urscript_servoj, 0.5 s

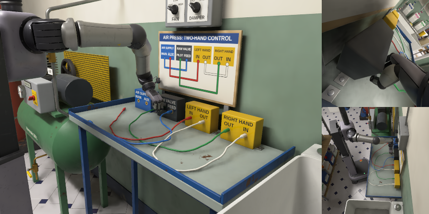R joints 94 37 48 76 85 79 -21, 517 -297 29, 13 3 -99, -44 -89 -9, 0, tips 12 35 91, 16 41 92, 6 38 52, -8 36 47. Torso joints 811. Base. Camera -490 -865 386, 84 46 -27, 48 -88 1
servoj([1.6469, 0.6496, 0.8311, 1.3190, 1.4786, 1.3802, -0.3665])
rq_move(255)
set_thumb([0.012, 0.035, 0.091])
set_index([0.016, 0.041, 0.092])
set_middle([0.006, 0.038, 0.052])
set_ring([-0.008, 0.036, 0.047])
set_torso([0.811])
set_base([0.000, 0.000, 0.0000])

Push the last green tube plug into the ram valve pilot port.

servoj([1.6640, 0.6673, 0.8263, 1.3615, 1.4727, 1.3885, -0.3454])
set_thumb([0.017, 0.048, 0.082])
set_index([0.019, 0.028, 0.081])
set_middle([0.006, 0.037, 0.052])
set_base([0.000, 0.000, 0.0001])
